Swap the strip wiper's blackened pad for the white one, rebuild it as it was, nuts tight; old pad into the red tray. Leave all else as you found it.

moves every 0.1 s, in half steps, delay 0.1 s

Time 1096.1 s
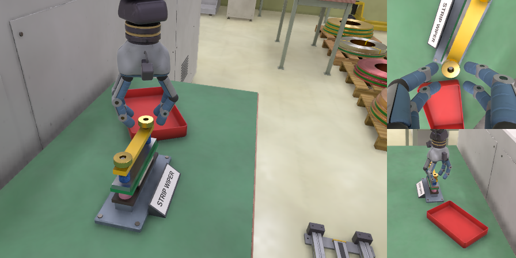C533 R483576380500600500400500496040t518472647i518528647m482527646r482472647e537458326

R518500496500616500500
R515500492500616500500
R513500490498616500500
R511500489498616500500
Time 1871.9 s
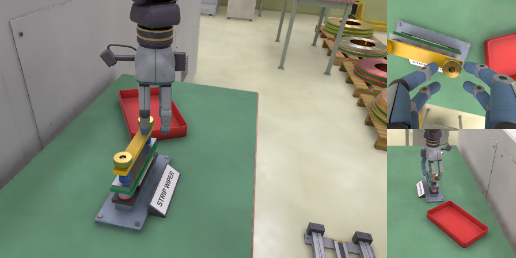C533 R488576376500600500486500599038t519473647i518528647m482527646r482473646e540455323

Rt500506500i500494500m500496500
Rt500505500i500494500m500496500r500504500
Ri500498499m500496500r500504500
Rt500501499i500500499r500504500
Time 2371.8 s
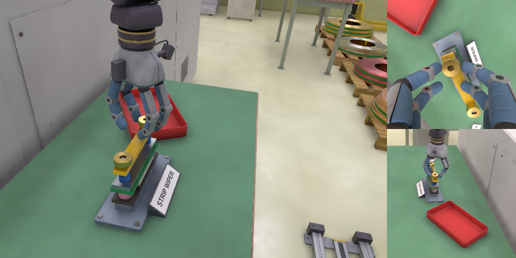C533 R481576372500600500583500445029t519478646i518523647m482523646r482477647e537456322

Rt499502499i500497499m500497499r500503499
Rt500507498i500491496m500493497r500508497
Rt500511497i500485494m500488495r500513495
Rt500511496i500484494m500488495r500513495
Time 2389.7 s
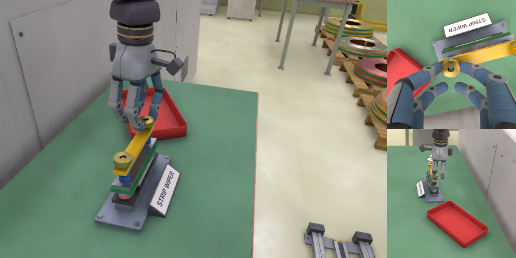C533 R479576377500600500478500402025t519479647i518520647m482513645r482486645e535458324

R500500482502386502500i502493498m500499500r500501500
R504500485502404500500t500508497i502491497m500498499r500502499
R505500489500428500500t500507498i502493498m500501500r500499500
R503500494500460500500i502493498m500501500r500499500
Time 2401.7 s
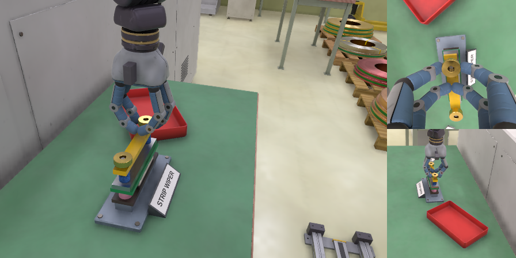C533 R483576371500600500600500494024t519480647i518520646m482507642r482493642e538455321

R517500504502380500500t499510496i500487496m500501500
R515500510502382500500t499509497i500488496m500502500r500498500
R513500511500382500500t499508497
R510500515500380500500t500509497i500486496m500499500r500500501
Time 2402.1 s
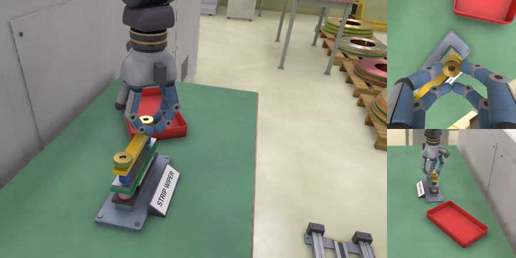C533 R486576373500600501573500569024t519481646i518521646m482508642r482491642e540455321

R508500515500380500500t500511496i500483494m500497499r500503499
R504500518502380500500i500482494m500496499r500504499
R500500518502382500500i500483495
R498500516500382500500i500484495m500499500r500501500
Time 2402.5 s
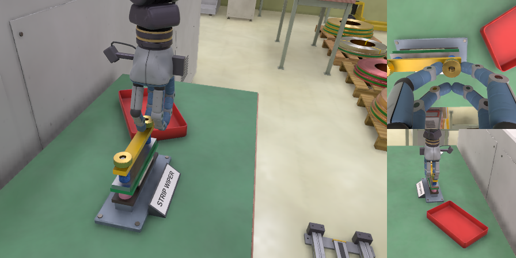C533 R487576376500600500498500600023t520481646i518520646m482507642r482493642e540455323

R496498517500380500500t498509497i500486496m500501500r500499500
R492500515500380500500i500487496m500502501r500498501
R491500513502380500500t499507498i500489497m500503501r500497501
R485500510502380500500t499507498i501489496m500503501r500497501
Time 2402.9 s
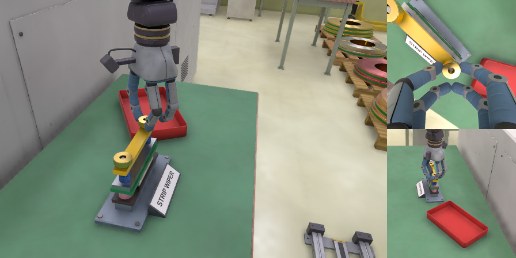C533 R486576379500600500425500566024t519481646i518521647m482508643r482492643e539457325

R483498508502380502500m500503501
R482500504500382500500t499507498i501490497
R482500500500382500500m500501500
R482500498502380500500t499508497i501489497m500499500r500501500
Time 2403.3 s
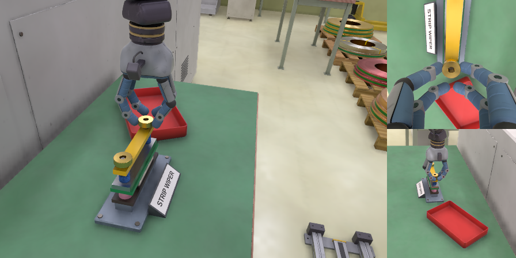C533 R483576380500600500401500490024t519480647i518520646m482511644r482489643e537458326

R483500492502380502500
R484500488502382502500t499509497i501488496
R488500485500382500500i501489496
R492500483500382500500i501489496
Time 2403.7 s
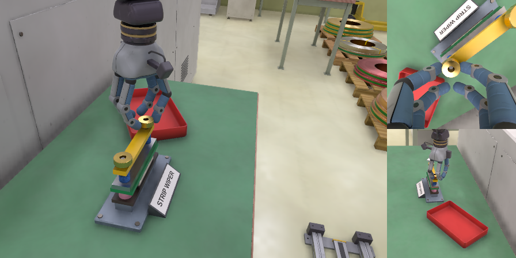C533 R480576378500600500440500420024t519480647i518520646m482510643r482490643e535458325

R492500485502380500500i501490497
R498498482502380500500
R498498482500384502500
R502500484500404500500t500507498i501492498m500502501r500497501
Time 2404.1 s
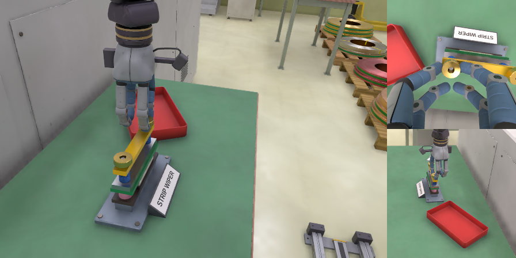C533 R479576375500600500519500402024t519480647i518520647m482510643r482490643e536457323

R505500489500430500500i501492497m500502500
R503500494500460500500i501491497r500498500
Ri501491497
Rt499509496i501490496m500499499r500502499
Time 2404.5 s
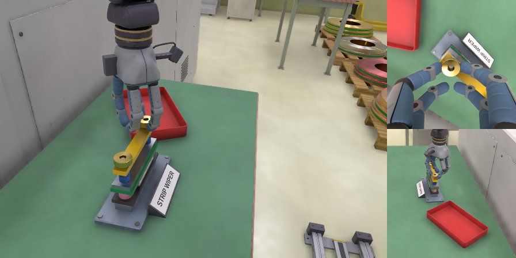C533 R480576373500600500558500418025t519479647i518520646m482511644r482488644e536457322

Rt499511496i501487496m500496499r500504499
Rt500509497i501490497
R500500500500506500500t500503499i500497499m500499500r500501500
R498500502500514500500t500499500i500501500m500503501r500497501
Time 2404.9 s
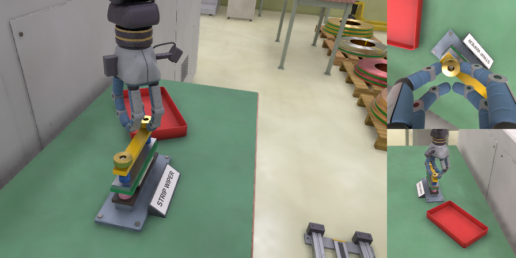C533 R480576373500600500558500418024t519479647i518520646m482508643r482491643e536457322

R498500504500528500500m500504501r500496501
R497500506500544500500t500499500i500501500m500504501r500496501
R497500510500574500500t500499500i500501500m500503500r500497500
R498500514500598500500t500497500i500503500m500504500r500496500
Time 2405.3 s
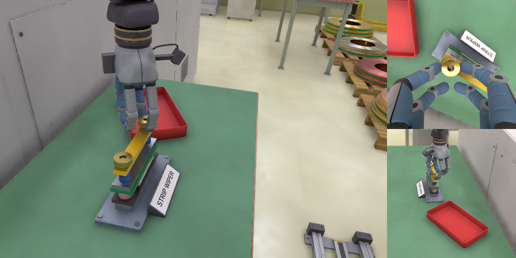C533 R479576375500600500528500404029t519477647i518522647m482512644r482487644e536457323

R500500516498612500500t500493500i500507500m500510501r500490501
R502500516498614500500t500494500i500506500m500512502r500488502
R506500517498614498500t500497500i500504500m500511502r500489502
R510500515500614498500m500508502r500493502
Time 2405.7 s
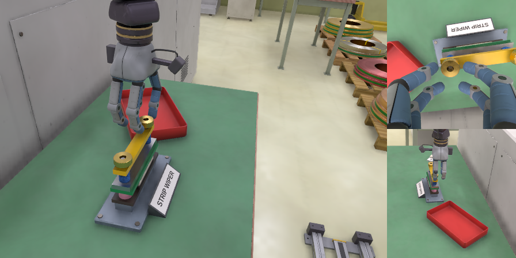C533 R479576378500600500452500412041t519471647i518528647m482523645r482476645e535458325

R512502513500616500500r500496501
R513500511500616500500
R517500508498616500500
R517500504498614500500m500501500
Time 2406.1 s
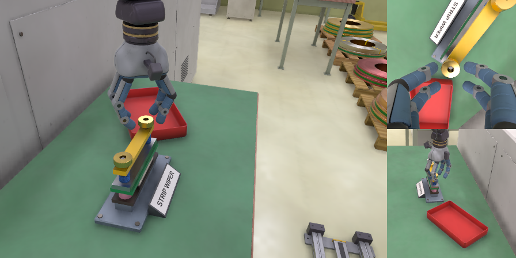C533 R482576380500600500403500474041t519471647i518528647m482527646r482473646e537458326

R518500500500614500500
R518502496500614500500
R517500492498616500500
R513500490498616500500
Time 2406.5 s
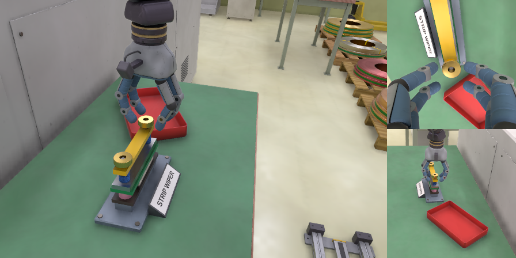C533 R486576379500600500414500552041t519471647i518528647m482528646r482473646e539457325

R511498489500614500500
R509500487500606500500
R505500489498570500500
R502500496498530500500
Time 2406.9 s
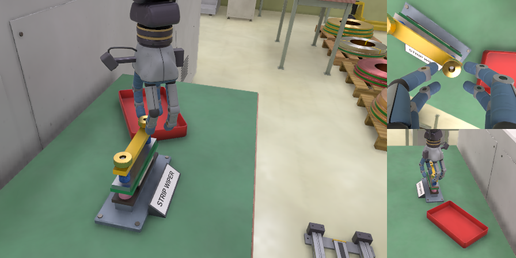C533 R487576377500600500464499593041t519471647i518528647m482528646r482473646e540456324

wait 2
Rt500502500i500498500m500499500r500501500
Rt500506500i500495500m500495500r500504500
Rm500492500
Rt500506500i500495500m500496500r500504500
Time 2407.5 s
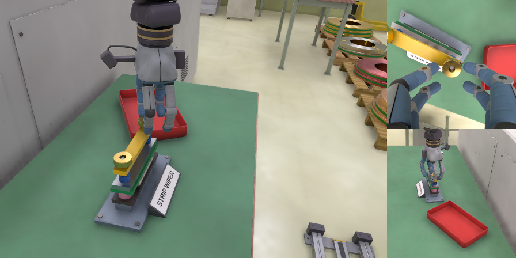C533 R488576377499600500470500595035t519475647i518525647m482526646r482474646e540455323

Rt500506500i500495500m500496500r500504500
Ri500495500m500496500r500504500
Rt500501500i500500499r500504500
Rt500503499i500496499m500498500r500502500
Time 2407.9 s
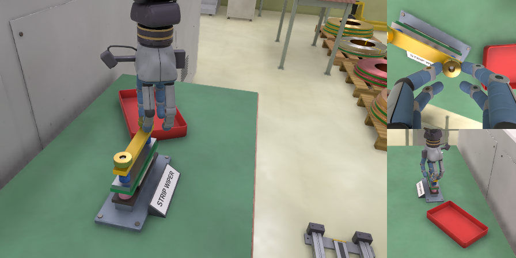C533 R488576377499600500470500595027t519480647i518522647m482520646r482479646e540455323

Rt500508497i500489496m500493497r500507497
Rt500512495i500483494m500488495r500513495
R500500500500498500500t500513495i500482494m500487495r500513495
R500500502500490500500i500482494m500490497r500510497
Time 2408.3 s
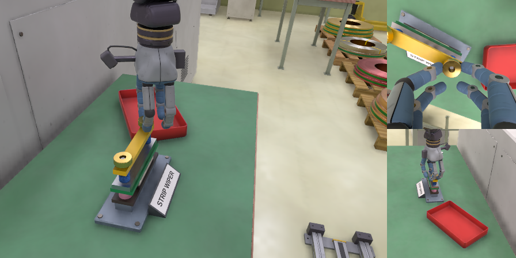C533 R488576377500600500469500595025t519481646i518521646m482511643r482488643e540456323

R498500504500478500500m500495499r500504499
R497500506502460500500m500498500
R495500509502438500500t499511496i500484495m500500499r500500501
R493500511502414500500t499510497i500486496m500502501r500499501
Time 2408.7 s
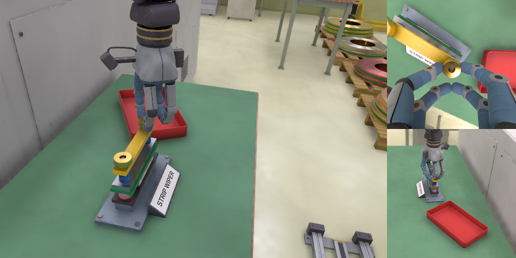C533 R487576378500600500451500587024t519481646i518521646m482506642r482493642e539456324

R489500513500394500500t499509497i500488497m500503501r500497501
R485500510500384500500i500489497m500503502
R483500508502380500500t499508498i500490497m500504501r500496501
R483498506502380500500t499507498i500492498m500504501r500496501
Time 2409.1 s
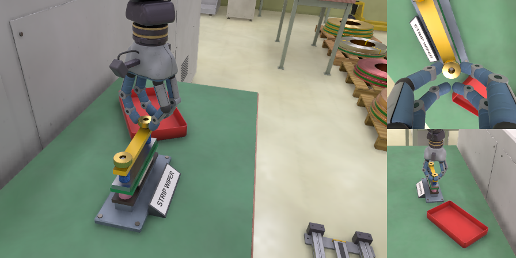C533 R485576379500600500409500542024t520481647i518520646m482509643r482490643e538457325

R482500500502380500500
R482500498500380502500
R483500492500380502500i501493498m500502501r500498501
R485500490502382502500t499508497i501491497m500499500r500500501
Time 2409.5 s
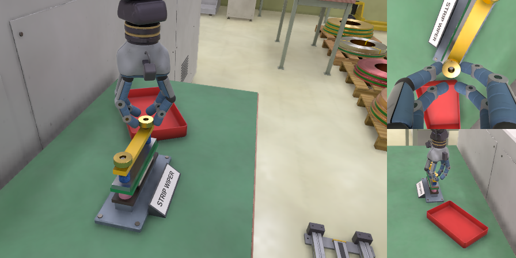C533 R481576379500600500413500451024t519480647i518520647m482512644r482487644e536458326

R484500488502382500500t499509497i501490497r500502500
R490500483502380500500t499508497i501491497m500499499r500501499
R490500483500380500500t499509497i501491497m500499499r500501499
R498498480500382500500t499508497i501493498m500501500r500499500
